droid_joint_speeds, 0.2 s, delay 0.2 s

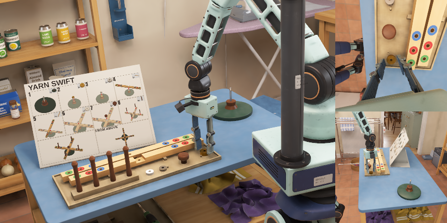R joints -24 39 7 117 -11 25 99, 401 213 861, 0 0 -100, 86 50 0, 42. Torso joints 411. Camera -1073 648 1677, 89 -19 -40, -25 -96 -9

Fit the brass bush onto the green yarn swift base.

[0.00, 0.02, 0.00, 0.00, 0.00, -0.01, 0.00, 0.70, 0.000]
